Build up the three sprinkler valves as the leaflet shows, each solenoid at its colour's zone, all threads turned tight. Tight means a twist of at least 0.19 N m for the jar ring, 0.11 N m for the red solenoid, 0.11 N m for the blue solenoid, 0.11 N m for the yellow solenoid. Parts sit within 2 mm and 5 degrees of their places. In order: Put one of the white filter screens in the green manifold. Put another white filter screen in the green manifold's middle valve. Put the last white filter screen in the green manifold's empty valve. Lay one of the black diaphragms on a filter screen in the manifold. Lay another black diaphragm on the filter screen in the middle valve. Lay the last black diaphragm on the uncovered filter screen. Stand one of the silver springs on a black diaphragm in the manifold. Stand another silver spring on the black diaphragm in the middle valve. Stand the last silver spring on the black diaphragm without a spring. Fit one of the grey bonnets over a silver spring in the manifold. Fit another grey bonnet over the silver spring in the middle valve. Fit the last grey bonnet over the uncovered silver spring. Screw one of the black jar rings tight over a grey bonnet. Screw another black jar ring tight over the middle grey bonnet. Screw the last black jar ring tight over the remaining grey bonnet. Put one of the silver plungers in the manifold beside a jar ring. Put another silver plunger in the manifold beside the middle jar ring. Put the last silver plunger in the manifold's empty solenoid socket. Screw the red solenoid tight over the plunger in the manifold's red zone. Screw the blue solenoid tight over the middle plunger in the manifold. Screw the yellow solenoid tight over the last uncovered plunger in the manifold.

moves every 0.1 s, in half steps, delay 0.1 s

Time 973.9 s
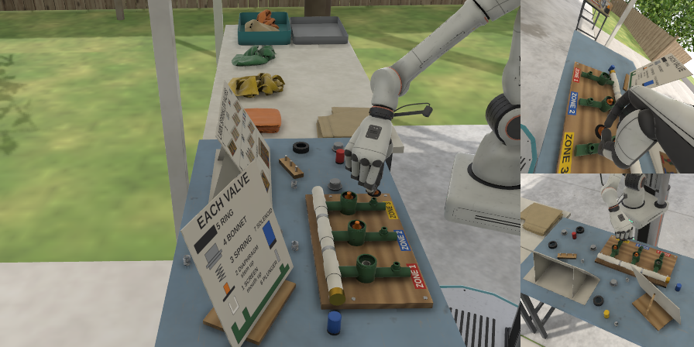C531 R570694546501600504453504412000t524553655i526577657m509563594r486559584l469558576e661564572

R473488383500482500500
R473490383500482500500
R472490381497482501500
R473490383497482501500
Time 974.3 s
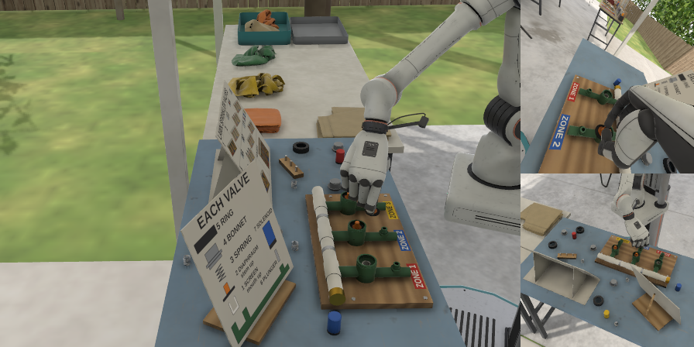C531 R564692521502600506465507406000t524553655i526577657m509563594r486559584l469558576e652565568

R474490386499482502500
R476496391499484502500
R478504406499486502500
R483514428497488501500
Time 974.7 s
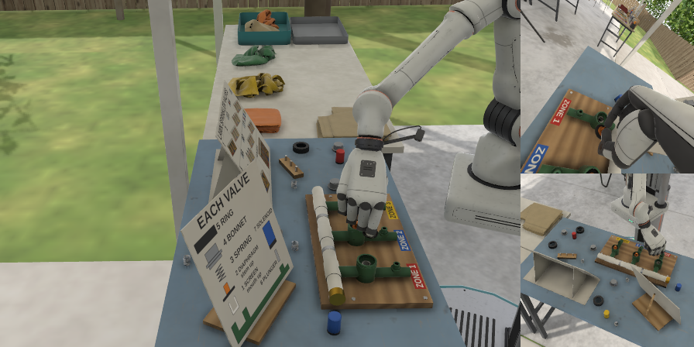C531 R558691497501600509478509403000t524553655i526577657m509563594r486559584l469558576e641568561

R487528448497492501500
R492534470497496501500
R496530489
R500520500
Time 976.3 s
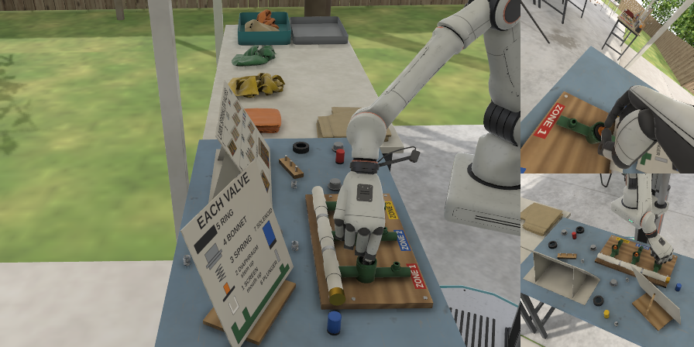C531 R555698487501600508483508402000t524553655i526577657m509563594r486559584l469558576e631573553

R501506498
R501506498
R501502498498500499500
R501502498496498500500
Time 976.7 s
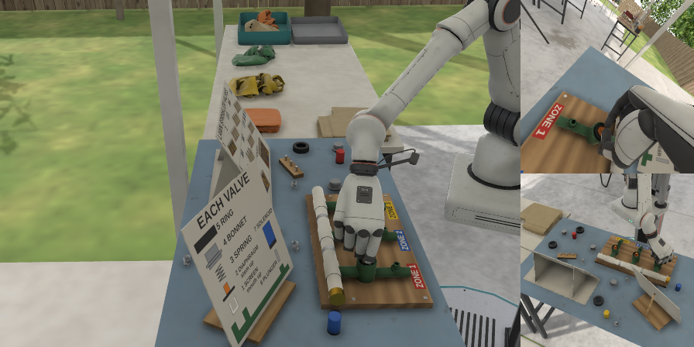C531 R555700486500600507483507402000t524553655i526577657m509563594r486559584l469558576e630573553

R504502502490498502500
R504504506486500502500
hold
hold
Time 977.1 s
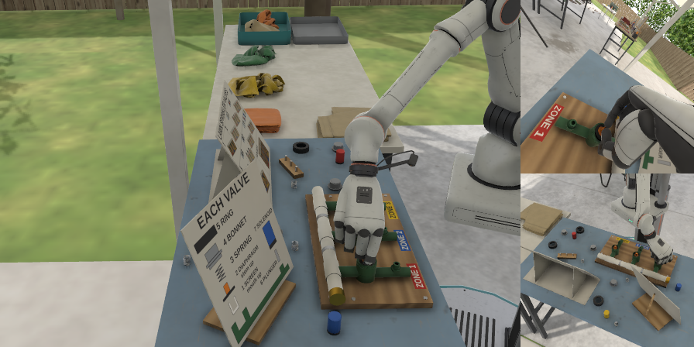C531 R555701485499600501484501401000t524553655i526577657m509563594r486559584l469558576e630573554

hold
hold
R502502505495500502500
R502504505490500502500
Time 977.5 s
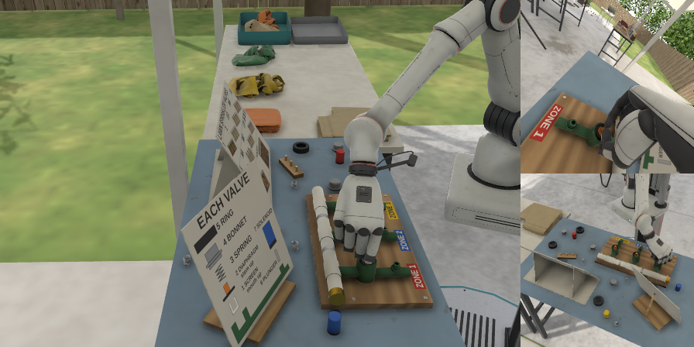C531 R555701486499600499484499401000t524553655i526577657m509563594r486559584l469558576e629573554

R502506505490500502500
R503506504
R501504503497500501500
hold
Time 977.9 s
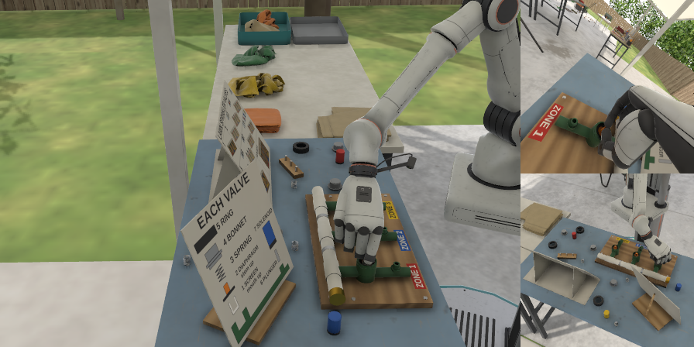C531 R555702486498600494484493402000t524553655i526577657m509563594r486559584l469558576e629574555

hold
Rt501503499
Rt500501500i500499500
Rt500499500i500501500
Rt500498500i500502500
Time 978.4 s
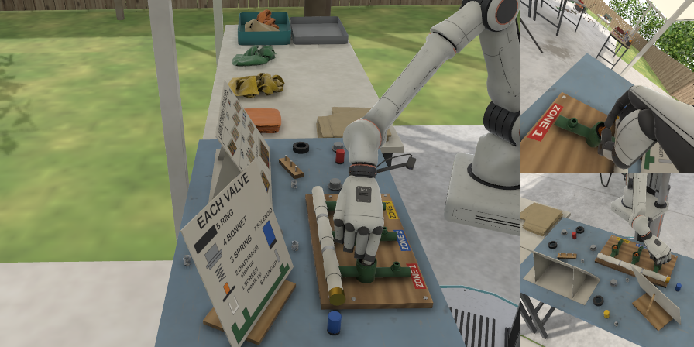C531 R555703486498600493484493402000t524552655i526578657m509563594r486559584l469558576e628574555

Rt500497500i500503500
Rt500496500i499506500m500500502r500499502l500499502
Rt500495499i499508499m500498505r500499503l500498505
Rt500497499i499506499m500500508l501499506
Rm500500503r500500503l501499506
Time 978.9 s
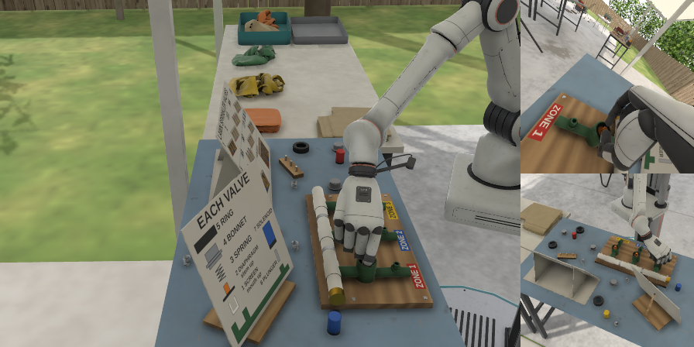C531 R555703486498600493484493402002t524549655i526582657m509562595r486558585l469557577e628574555

Rm500500503r500500503l501500502
Rm499500503r500500503l500500502
Rr500500503l501500502
Rm500500503r500500503
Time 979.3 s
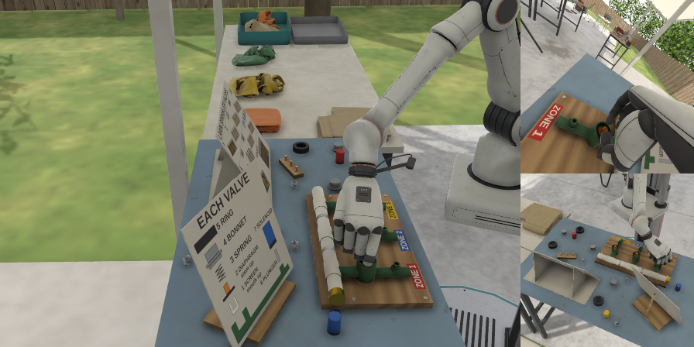C531 R555703486498600493484493402007t524546654i525587657m509561602r486558590l469556583e628574555

Rm500500502r500500503
Rr500499502
R502496501
R504486502
R504474502
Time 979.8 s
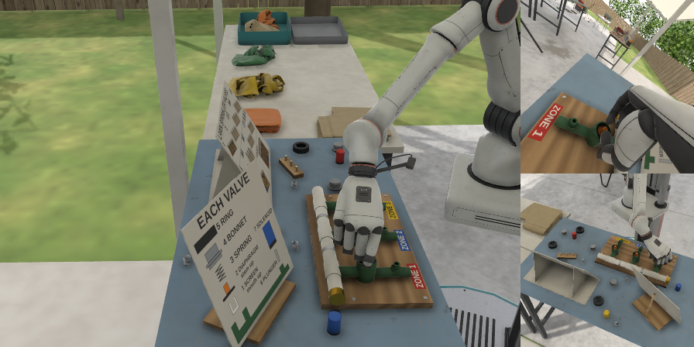C531 R555703486498600493484493402007t524546654i525587657m509561605r486557593l470556585e629574555

R502470501
R502474501
R501484503
hold
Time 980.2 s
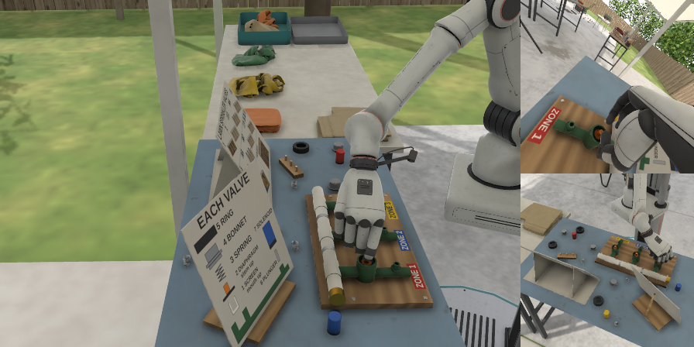C531 R555697486498600493484493402007t524546654i525587657m509561605r486557594l470556585e632572556

hold
hold
R502498501t500499502i499501503m500501502
Rt500491511i498514514m499502517
Rt499468522i500535522m498513545
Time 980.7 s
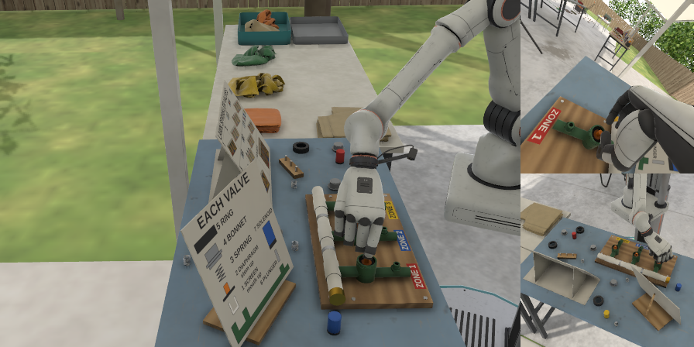C531 R555697486498600493484493402007t524546655i525588657m509561605r486557594l470556585e632572556

Rt501449519i505551516m498553565
Rt500453510i509543505m498585553
Rt498469499i508524498m502571525
Ri505509498m503538503
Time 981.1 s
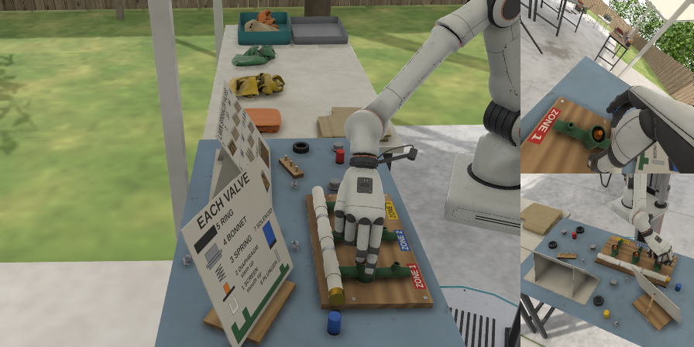C531 R555697486498600493484493402106t524498678i529640679m506610674r486557594l470556585e632572556

Rt498494498m502510499
hold
hold
R502482501t500511502i500492501m500494500
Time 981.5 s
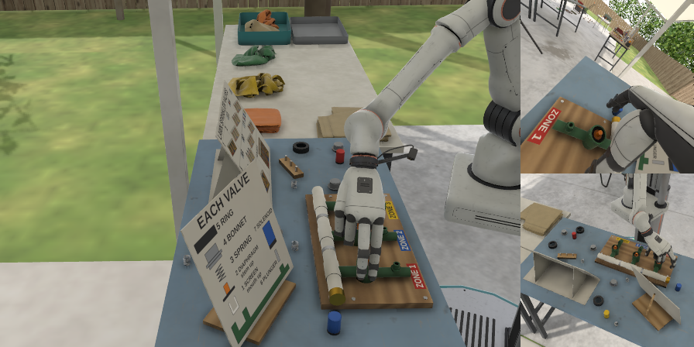C531 R555697486498600493484493402136t522485675i533649677m509648678r486557594l470556585e632572556

R501462503500502500500t500517502i500487501m500488500
R497438505500508500500t500517501i500486500m500487500
R494426508500516500500t499512500i500488500m500487500
R485426513500526500500t499511500i500488500m500488500
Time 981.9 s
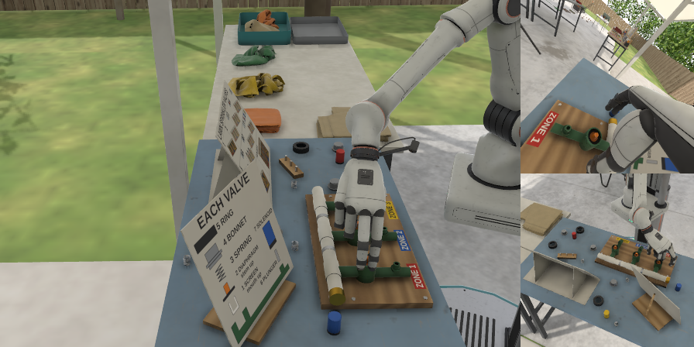C531 R555690487498600493481493402115t522500677i533636678m509638678r486557594l470556585e636570558

R481440517501536498500t500514500i500487500m500488500
R476458522501544498500t500514500i500488500m500488500
R474472523502548501500t500511500i500488500m500488500
R474484523504546502500t500509500i500488500m500488500
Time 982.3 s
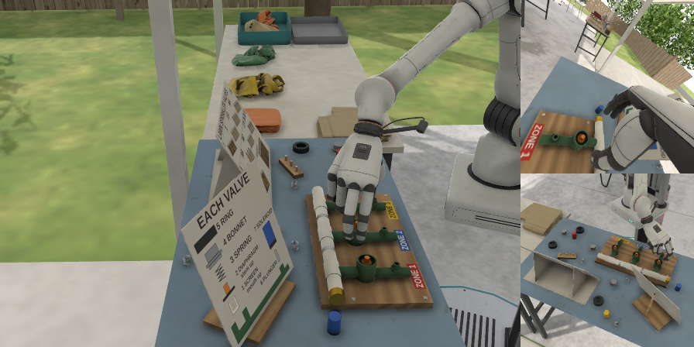C531 R551676490497600493456493410084t521516677i533620678m508623678r486557594l470556585e646566562

R476490522504542500500t500509500i500488500m500488500
R480494519502538501500t500508500i500488500m500488500
R483498516502534501500t500509500i500488500m500488500
R486500516502530501500t500509500i500488500m500488500
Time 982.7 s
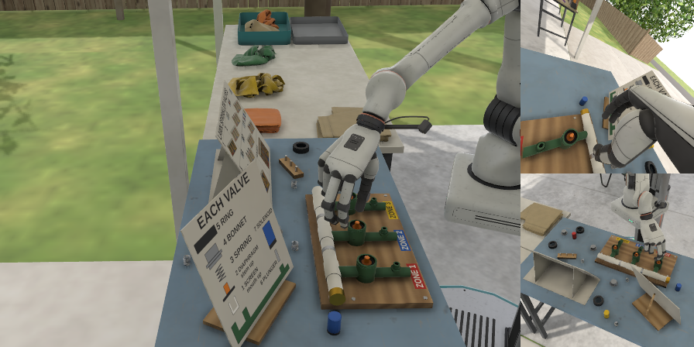C531 R545674495496600495430494429058t521527677i533605678m508607678r486557594l470556585e650565564

R485500513502526501500t500510500i500494500m500488500
R487500514502524501500t500510500i500495500m500495500
R487500514502524501500t500504500i500497500m500496500
R487500514502524501500t500504500
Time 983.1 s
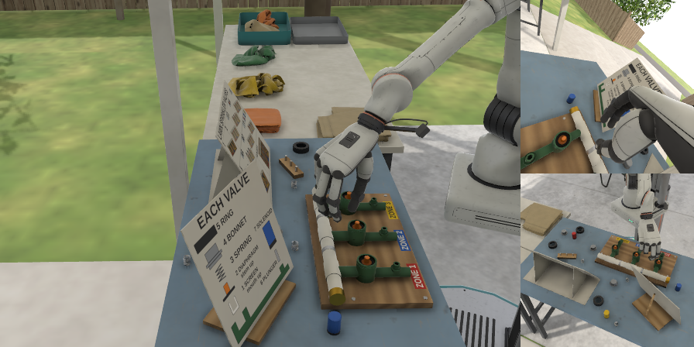C531 R541674497496600496416494445034t521538677i533594678m508593678r486557594l470556585e651565564

R488502512502524501500t500504498i500497499m500496499r500500499l500500499
R488502512503524499500t500502500i500499500m501499500r500500501l500500499
R487502514503526499500l500499500
R483502516503530499500r500500501l500500501
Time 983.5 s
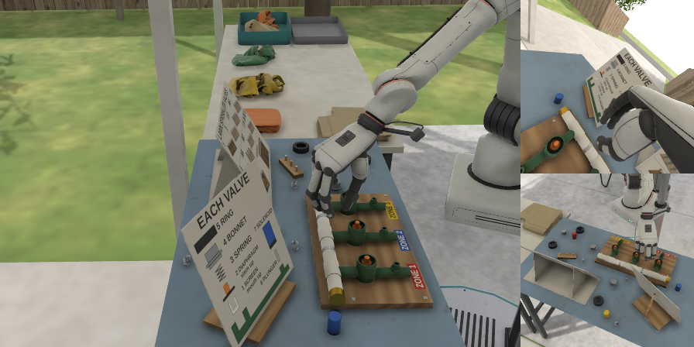C531 R538674500496600497408495462026t521543676i533590677m509590677r486557593l470556584e651565563

R481504517502534501500
R476504522502540501500
R473506525503548499500
R467506529503556499500
